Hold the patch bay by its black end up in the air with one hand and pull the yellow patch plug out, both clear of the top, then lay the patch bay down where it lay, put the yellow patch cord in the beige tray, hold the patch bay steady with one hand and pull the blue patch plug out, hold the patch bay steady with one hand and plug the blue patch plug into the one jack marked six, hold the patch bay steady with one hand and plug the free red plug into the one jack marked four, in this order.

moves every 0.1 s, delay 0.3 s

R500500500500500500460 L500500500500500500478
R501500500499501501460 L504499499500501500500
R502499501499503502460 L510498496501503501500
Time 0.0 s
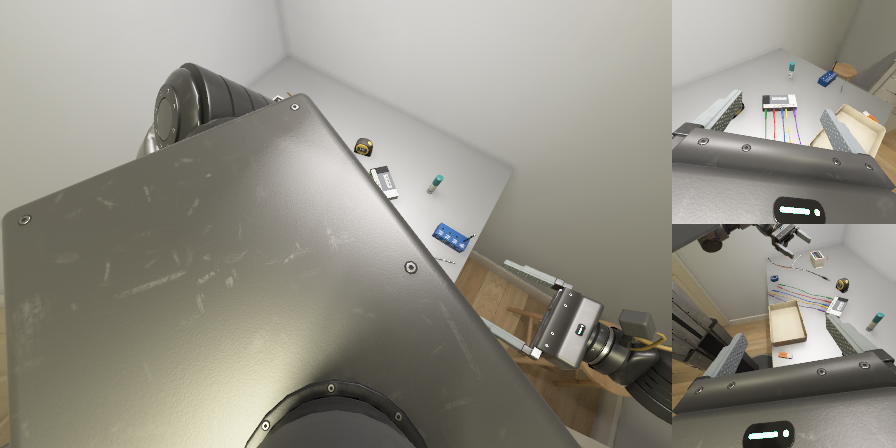C568 R570607262430540559561491579110e616592160 L491627360593536512507515401110e399608297 E559568

R504498503497507504460 L523495491501507503500
R507497504495511506460 L536492487502510505500
R509496505493514508460 L546489483502513506500
R511496505492516509460 L551488481503515507500
R511496505492516510468 L553487480503516507500
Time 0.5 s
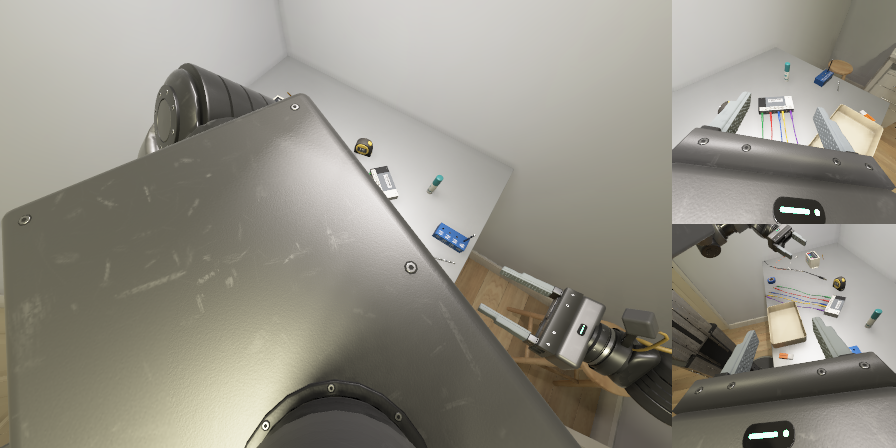C568 R572606263433539563568498574061e616593158 L499625357592539505498517401088e400609304 E559568

R510496505493516510500 L553488480503516507500
R510496506493516509500 L553488480502515507500
R511496505492517509500 L552487480502515507500
R511496505492516509500 L551487481502516506500
R511496504492516510500 L550487481503516506500e562478567
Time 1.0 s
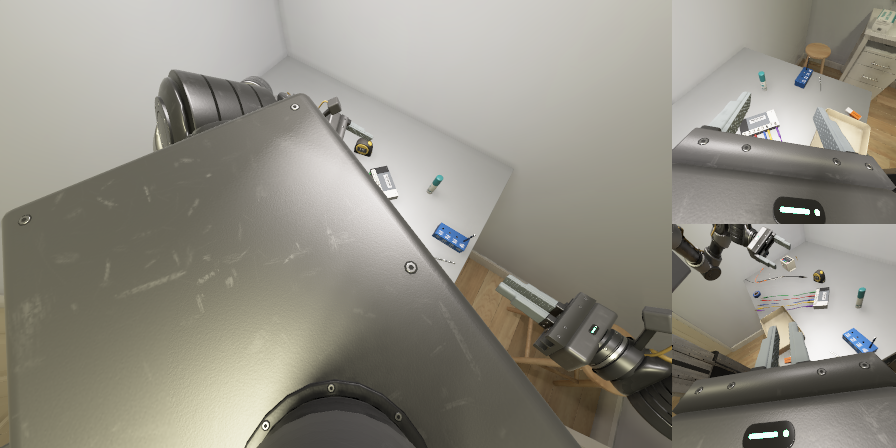C568 R577604266445538574583518552015e613594154 L524619347586549484471519406088e414609337 E559568

R510497504493515509500 L548488482503515506500e563471561
R510497504493515508500 L546488483503514507500e567470553
R509497504493515508500 L545489483502514507500
R510496504493515509500 L547488482502514506500e580483527
R510497504493516509500 L550487481502515506500e582477522
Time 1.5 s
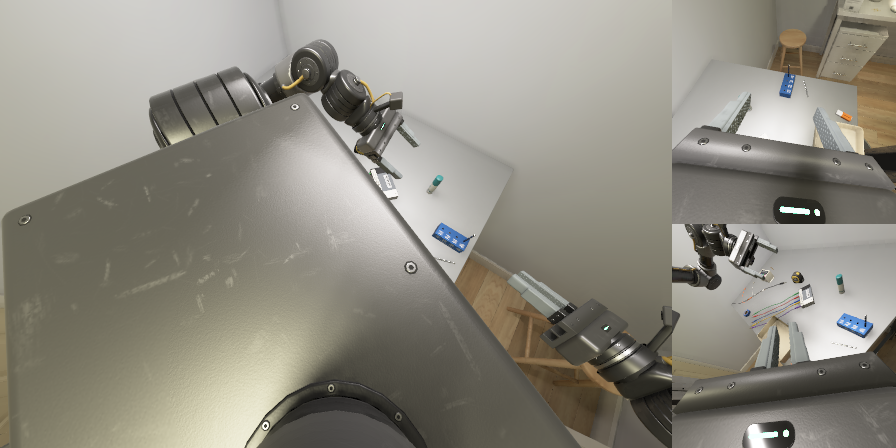C568 R582603268460541582590537525015e613593152 L549614338573559466447519417088e444598368 E559568

R511497504493516509500 L552486481503516507500e581467519
R511497503492516509500 L551486481503516507500e578461513
R511497503492516510500 L551487481503516507500e574457507
R511497503492516509500 L550487482502515507500e571453501
R510497503492516509500 L550486482503515507500e570449494
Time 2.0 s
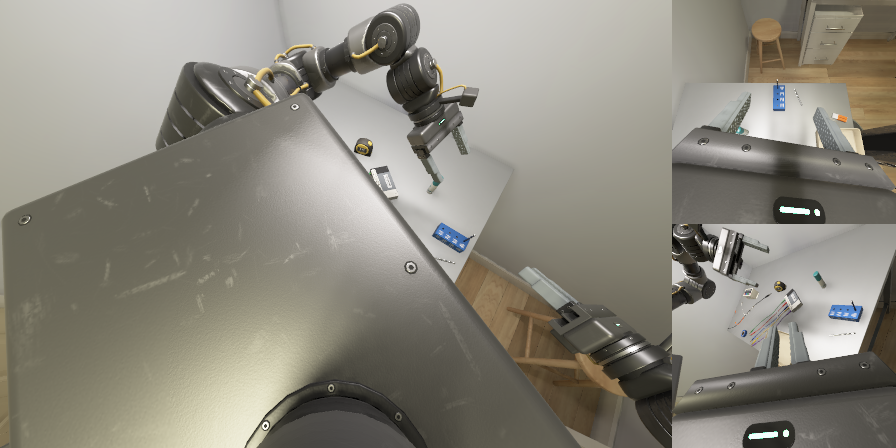C568 R587601270475547585586552496015e615591155 L572608330556568452426514434088e482586379 E559568

R510497503492516509500 L550486483503515507500e567445487
R510497503492517510500 L550486482503515506500e568442479
R511497502492516510500 L549487483503515506500e565439470
R510497502492516509500 L547488483503515506500e564438459
R510497502492516509500 L543489486503513505500e558443451
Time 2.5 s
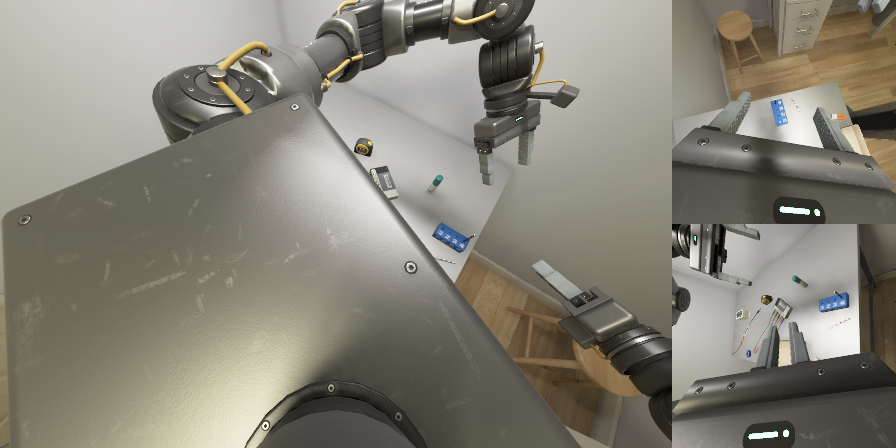C568 R591600271489555583573561470015e620586160 L595602322535575444411507454088e510566377 E559568

R510498502492516509500e515468524 L532492490502509504500e545457456
R509497502492516510500e515461522 L520494495502505502500e528472468
R509497503492517510500e514457522 L509498499501502501500
R508496503492517509500e512456522 L502499501
R508497503492516509500e509458521
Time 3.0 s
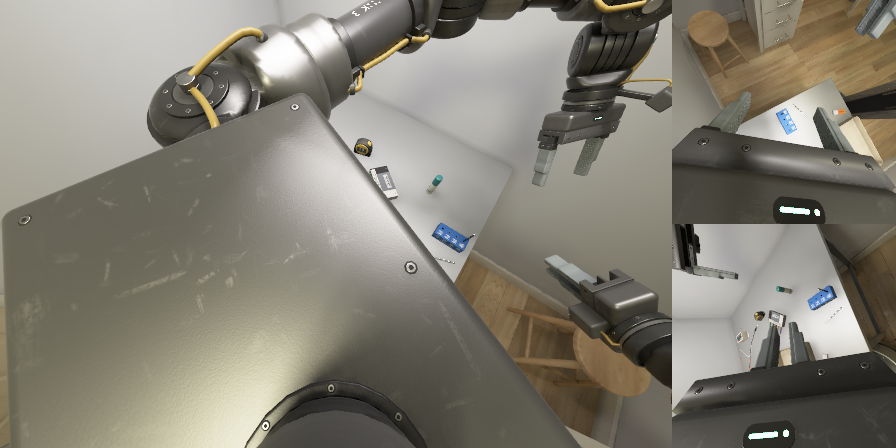C568 R597599273502565576548566442015e627571173 L615597315515580441403500475088e541537356 E559568

R508497502492514508500e507462519
R506499501494510506500e505471513
R504499500496506504500e502481509
R502500499e501491502
hold
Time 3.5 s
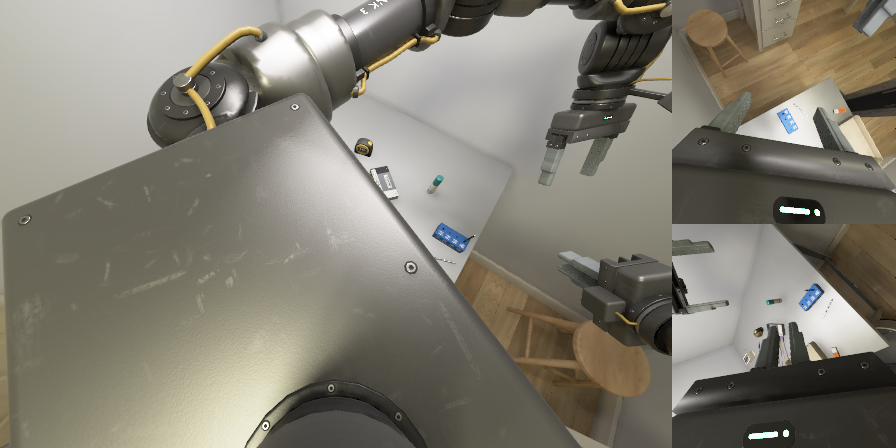C568 R601598274510574566524563426015e631556180 L616597315515580441403500476088e543536354 E559568

hold
hold
B500500499
B498500495
B496500487
B494500477
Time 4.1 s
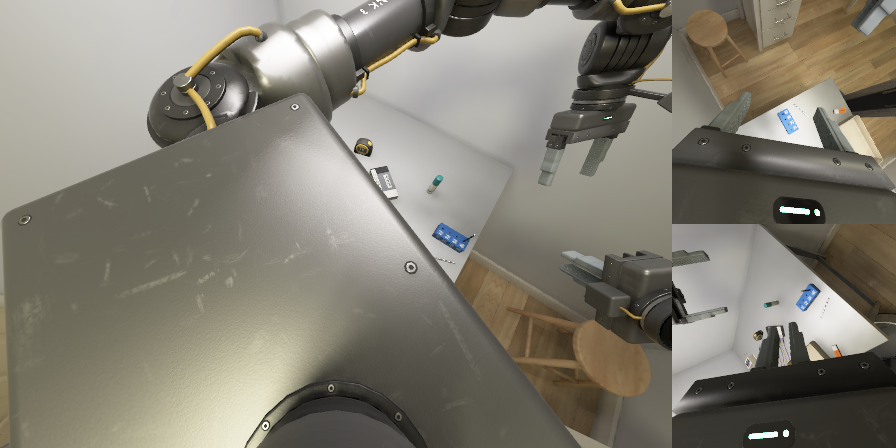C568 R602597274510576564520561424015e632551182 L616597315515580442403500476088e543536354 E559568

B492500468
R500499497501501500500 L500499497 B489500460
B487501453
L500499498 B485501445
B483501439
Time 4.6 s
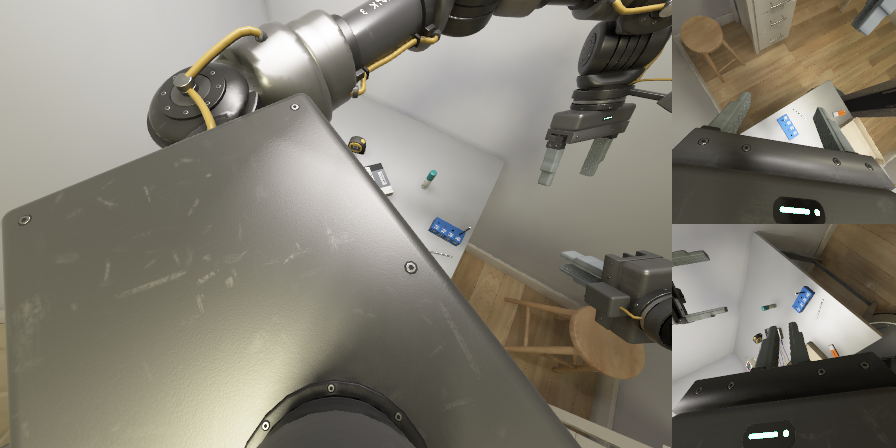C568 R602598274510576564520561424015e632551182 L616597315515580441403500476088e543536353 E559568

B481501434
L499500499 B480501427
B479502423
L500500499 B477502419
R500500498 B477502418
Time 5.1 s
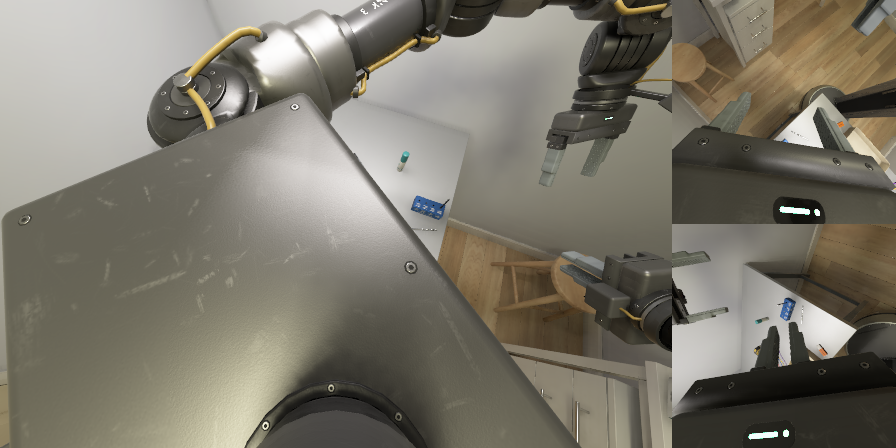C568 R602597273511576564519562424015e629551177 L616597315515580441403500476088e545536351 E559568

B477502416
B476502415
B476502414
B476502415
B477502416
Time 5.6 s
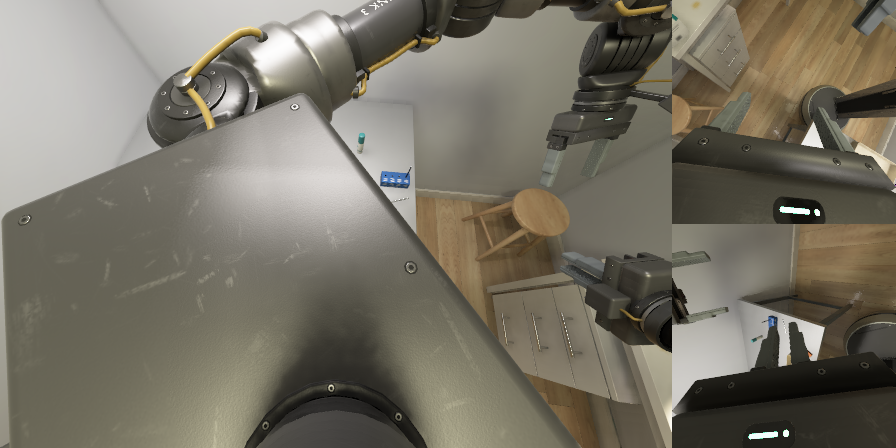C568 R602598273511576564519562424015e631551182 L617597315515580442403500476088e543536354 E559568

B478502421
B479502424
B480502429
B482502434
R499499501 B483501440
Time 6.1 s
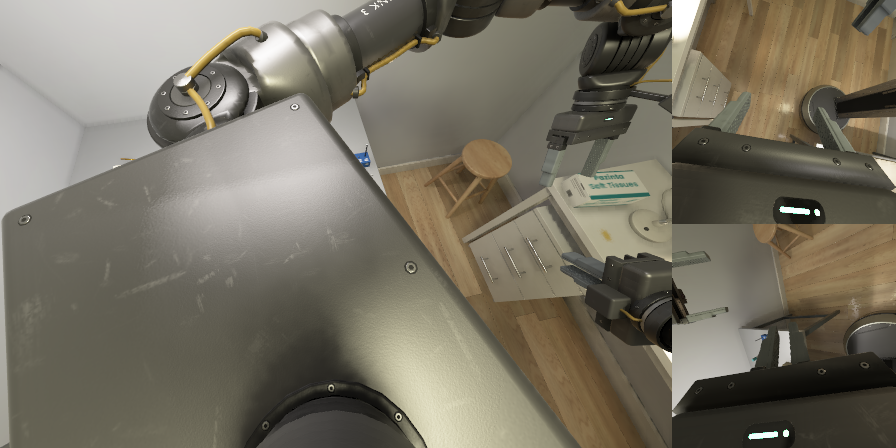C568 R602598273511576564519562424015e632551182 L617597315515580442403500476088e543536354 E559568

B485501447
R499500502 L499500502 B487501452
B489501460
B491501469
R500500502 B494501478
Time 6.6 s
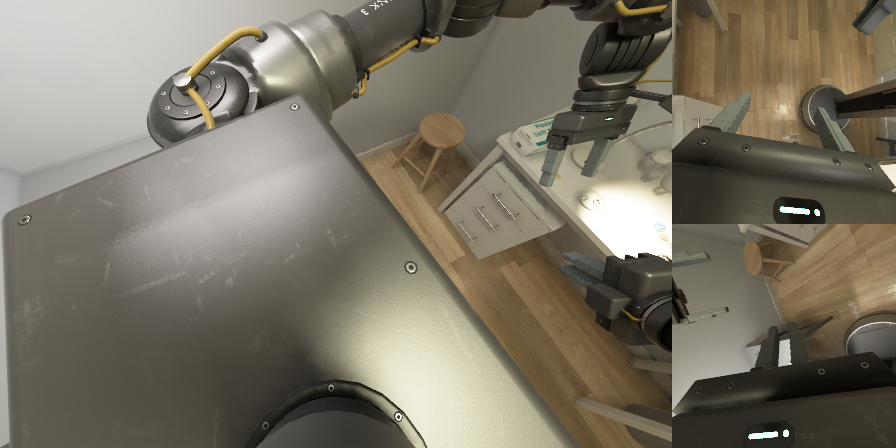C568 R602597273511576564519562424015e630551179 L617597315515580442403500476088e544536353 E559568

L499500502 B497501485
R500500503 B498501494
B493501499
R499500501 B484501502
B472500506
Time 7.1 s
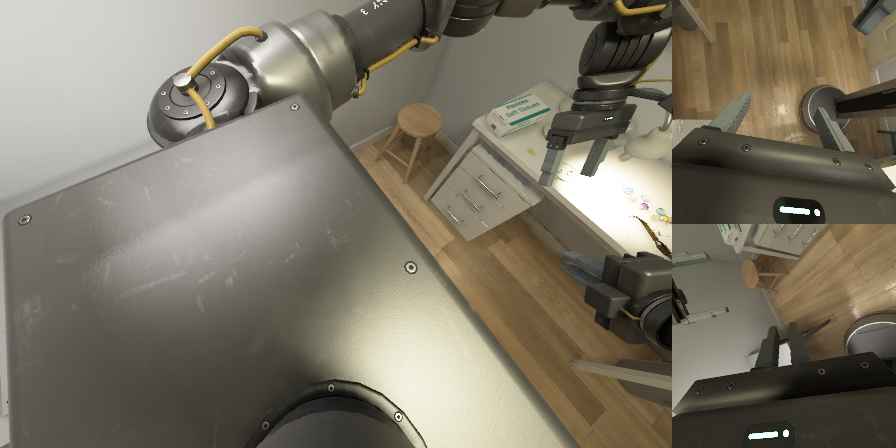C568 R602597274511576564519562424015e632551183 L616597315515580442403500476088e543536354 E559568

B461500511
B451500513
B443500512
B437499514
B433499515
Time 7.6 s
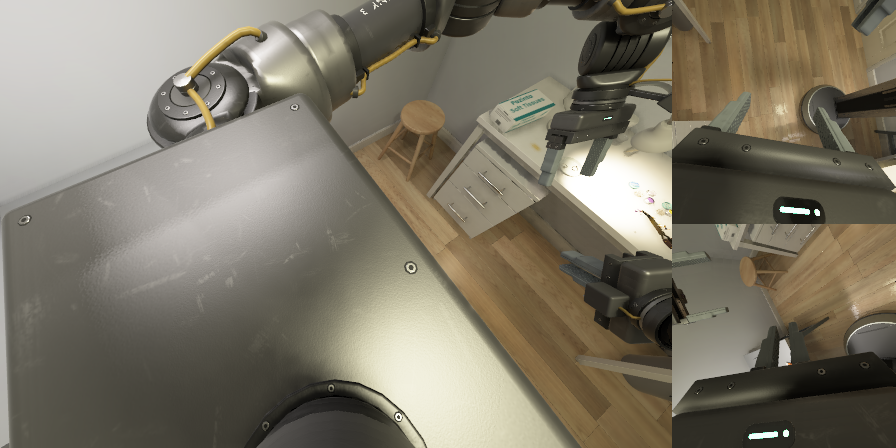C568 R601598274510576564519562424015e628551181 L616597315514580441403499476088e539536352 E559568

B431499514
L500500500 B430498514
B434498514
B438498511
B442499508
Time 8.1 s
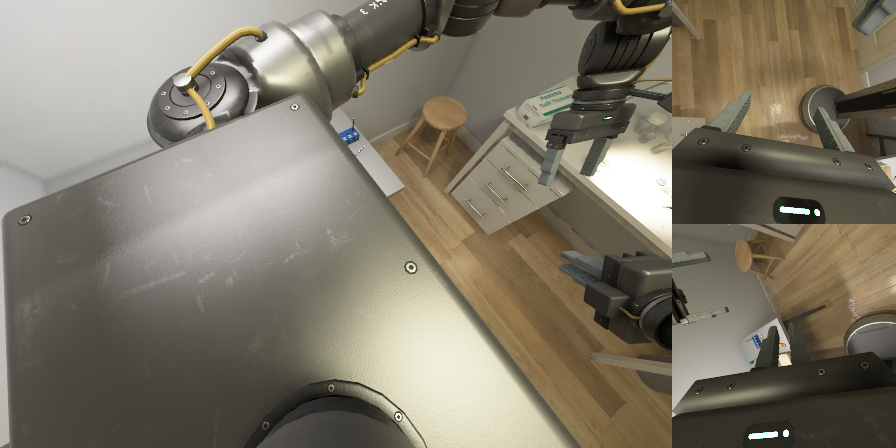C568 R601598274511576564519562424015e629551181 L616597315515580441403500476088e538536352 E559568

B450499507
B461499505
B471499504
B482499501
B493499501
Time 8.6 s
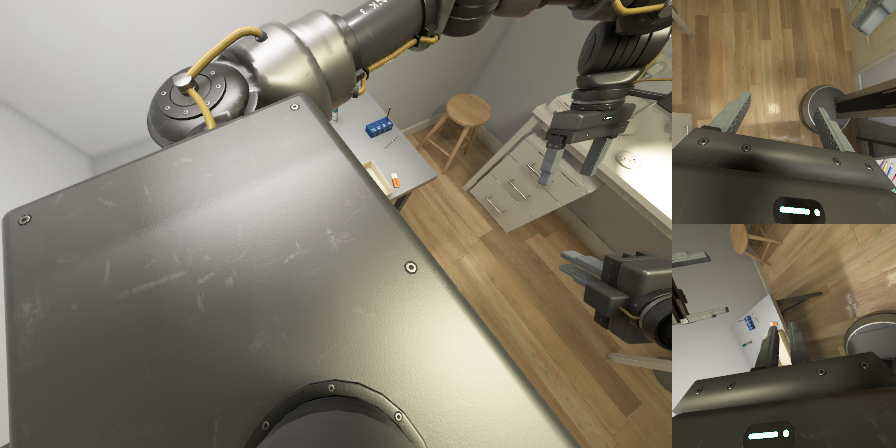C568 R602597274511576564519562424015e631551182 L616596315515580442403500476088e542536354 E559568

B498499506
B497499518
B495499531
L496498501 B492499543
R495498502 B490499554
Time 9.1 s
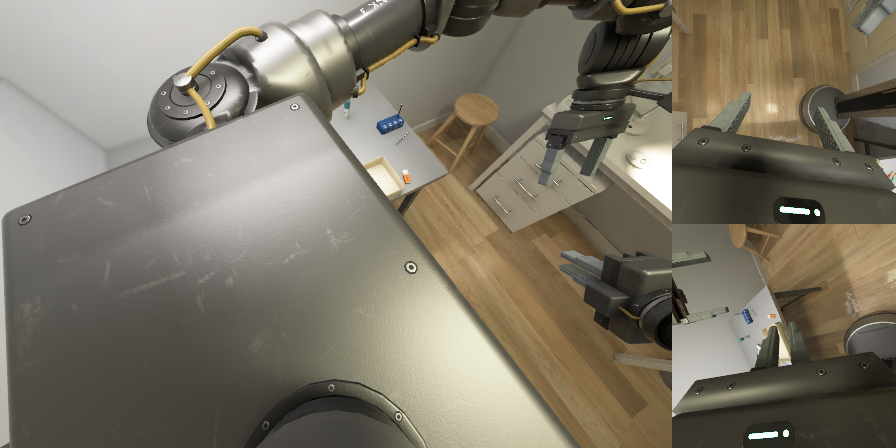C568 R602597274511576564519562424015e632551183 L616597315515580442403500476088e543536354 E559568

L496499502 B488499562
R499500502499499500500 B487498570
L500500501 B486498575
B486498577
B486498578
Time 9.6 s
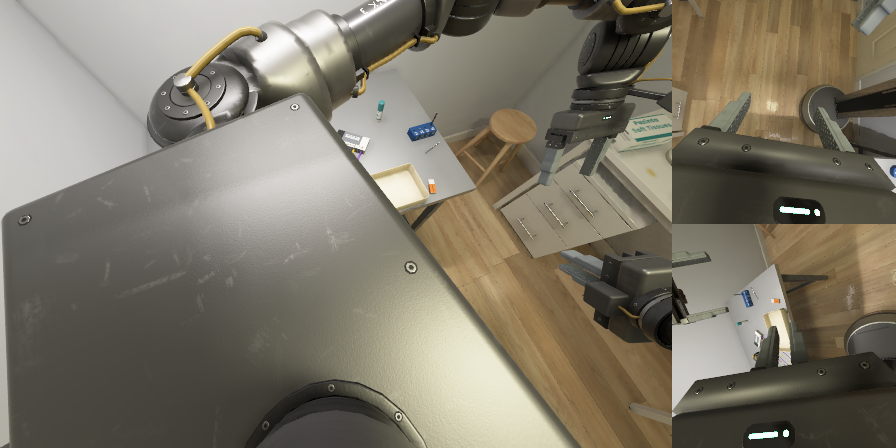C568 R602597274511576564519562424015e632551183 L616597315515580442403500476088e543536354 E559568

B485498579
B485498576
B487498571
B488498565
B490498558
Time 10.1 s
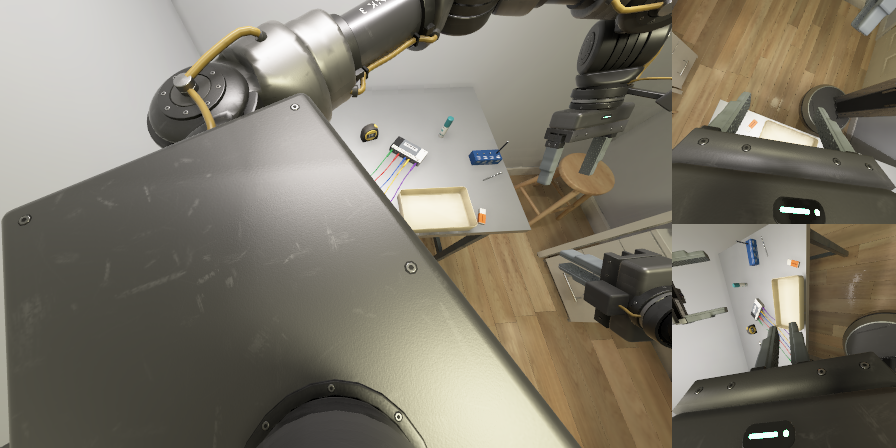C568 R601597274510576564520561424015e632551186 L616597316515580441403500476088e538536355 E559568

R501500499 L501501499 B491499547
R501500498 B494499537
L501500498 B495499527
B498499515
R501500498 L502500498 B503499508
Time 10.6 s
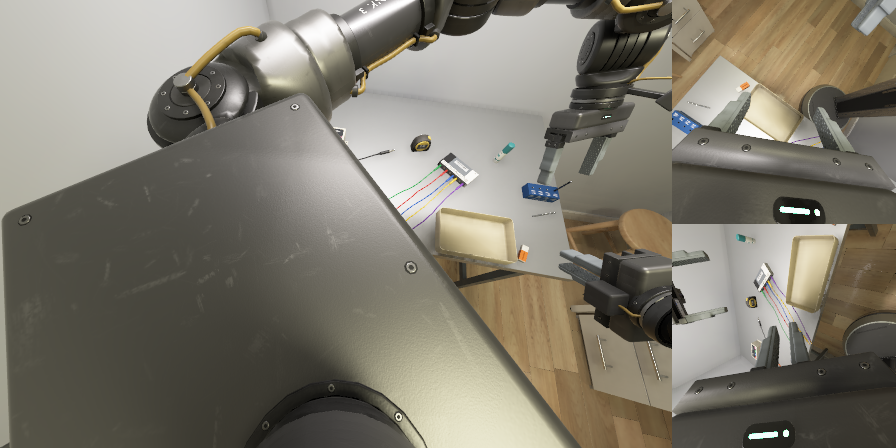C568 R601597274510576564520561423015e632551183 L616597316515580441403500475088e542536354 E559568

B513499512
L503501499 B525499524
R503502503 L503502502 B537500538
L503503506 B547502550
R502502508 B555503556
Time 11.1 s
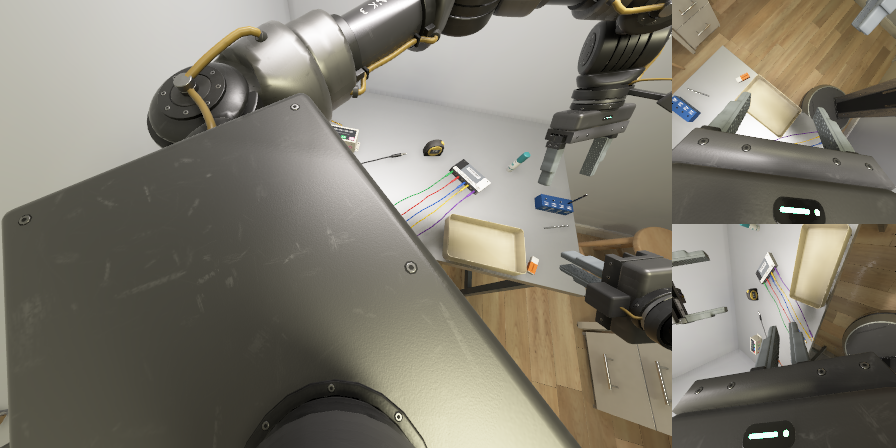C568 R602597274510576564520561424015e633551183 L617596315515580442403500476088e544536355 E559568

B560503559
L499500502 B562504559
B563504560
B560504556
L499500500 B554504549
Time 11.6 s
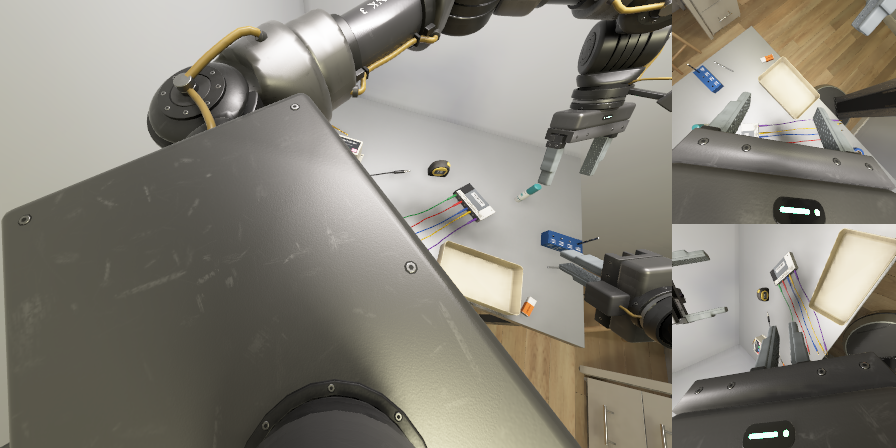C568 R601597274510576564520561424015e632551182 L616597315515580441403500475088e542536354 E559568

B545503542
R497499499 B535503531
B522502520
L497497495 B510502508
R497498494501501499500 L498497494
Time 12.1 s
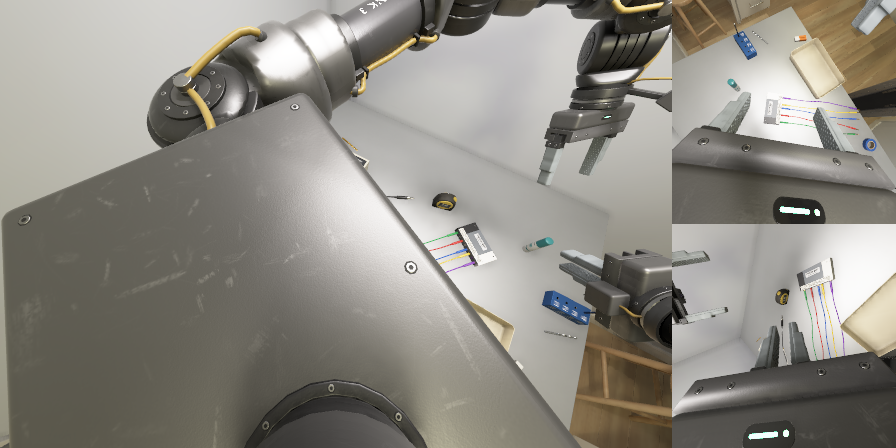C568 R601598274510577564520561423015e632551184 L616597315514580441403499475088e541536354 E559568

R498498495
hold
hold
hold
hold
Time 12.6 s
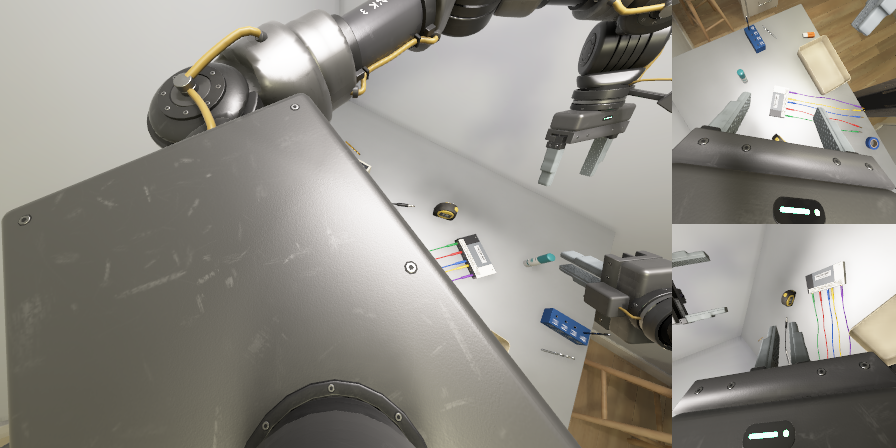C568 R602597274511576564520562424015e632551183 L616597315515580442403500476088e543536354 E559568

hold
hold
hold
hold
B500500500
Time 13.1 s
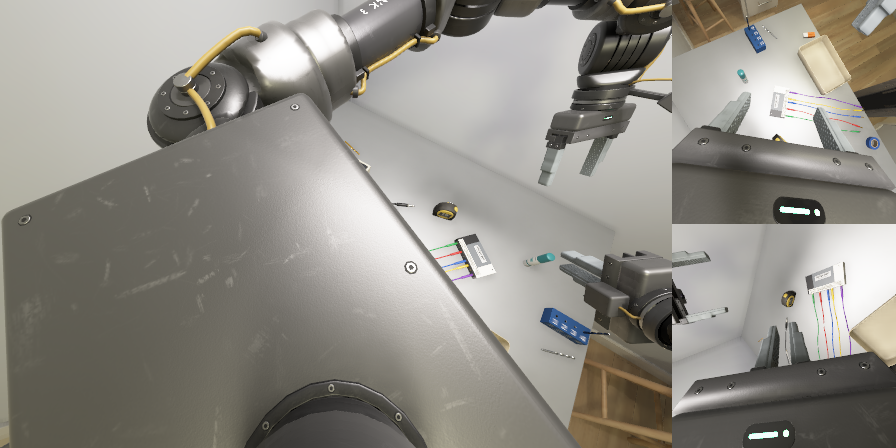C568 R602597274511576564520562424015e632551183 L616597315515580442403500476088e543536354 E559568

R500503501e500503500 L500503501e500503500
R500509500e500509500 L499508500e500509500
R499516499e500516500 L499516499e500516500
R500522499e500522500 L500522499e500521500
R500527500e500527499 L501527500e500525500
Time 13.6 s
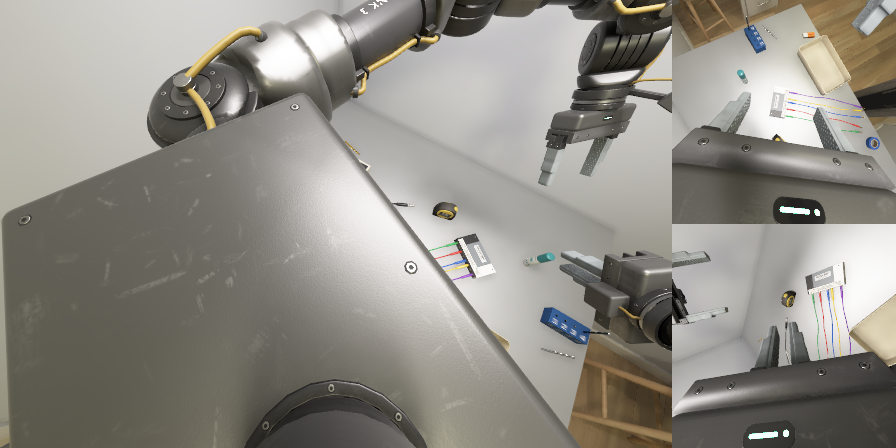C568 R602598274511576564520562424015e632552183 L616597315515580442403500475088e543537354 E559568

R500529501e500528500 L500529500e500527501
R500524500e500524500 L500524500e500524500
R500523500e500523500 L500523500e500523500
R500522499e500523500 L500522500e500523500
R500525500e500525500 L500525500e500525500
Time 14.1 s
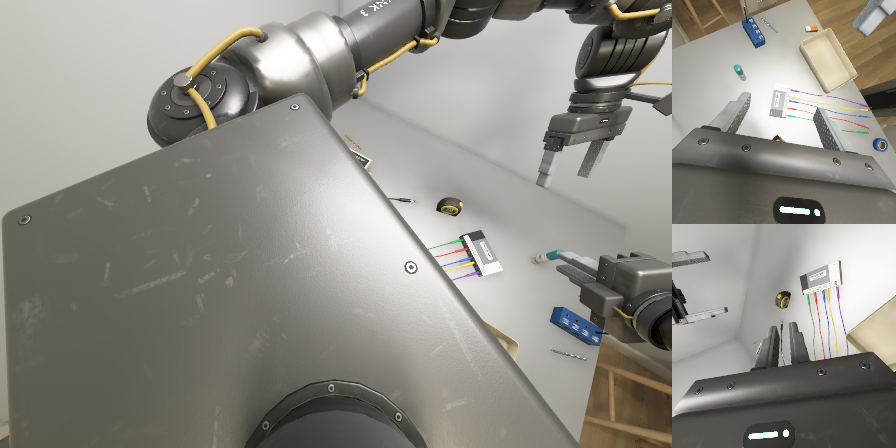C568 R602599274511576564519562424015e631554182 L616599315515580442403500476088e542538354 E559568

R500524500e500524500 L500524500e500525500
R500526500e500526500 L500526500e500526500
R500524500e500525500 L500525500e500525500
R499524500e500525500 L499524500e500525500
R499522500e500522500 L499521500e500522500
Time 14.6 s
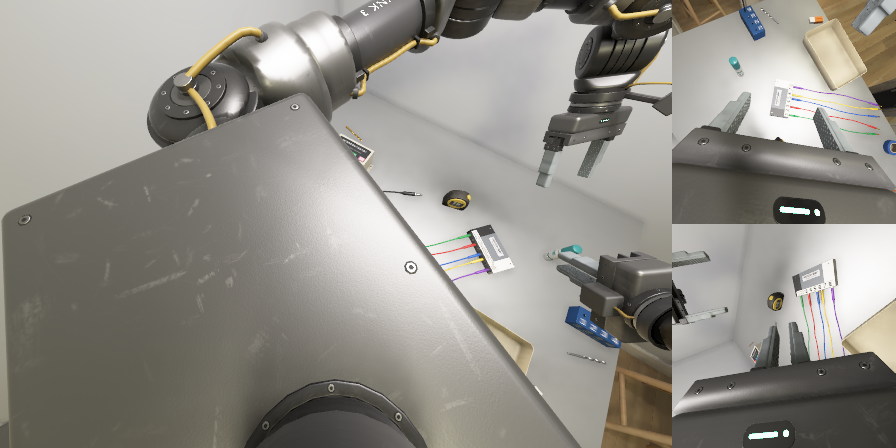C568 R602599274511576564519562424015e632552183 L616598315515580442403500476088e543537354 E559568

R499519500e500519500 L500519500e500519500
R500519500e500519500 L500519500e500518500
R500518500e500519500 L500518500e500519500
R500517500e500517500 L500516500e500518500
R500512500e501512501 L500511500e500514500
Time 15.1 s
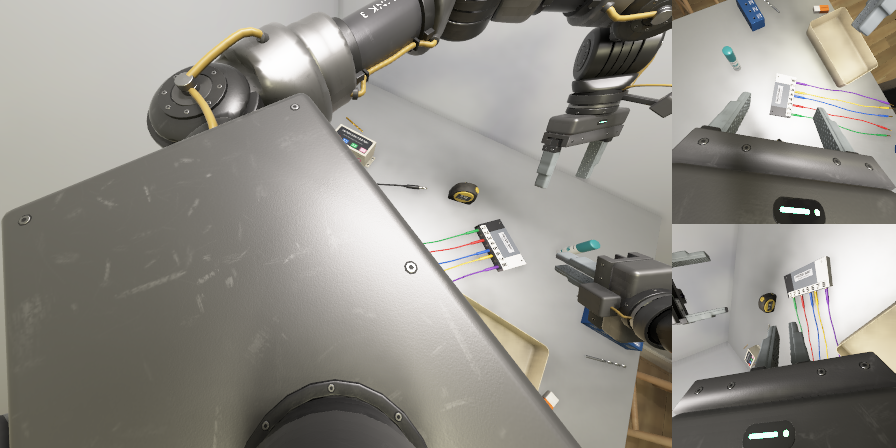C568 R602599274511576564520562424015e632554182 L616599315515580442403500475088e543538354 E559568

hold
hold
hold
hold
hold
